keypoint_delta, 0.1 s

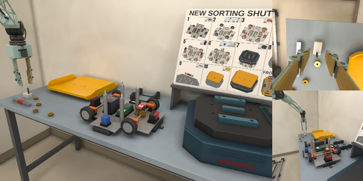R -730 393 1192, 1 100 0, 53 0 85, 51. Base. Camera 510, 1 34 94, 100 -3 0

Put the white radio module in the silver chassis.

R501500499498500501498500501 B500500500
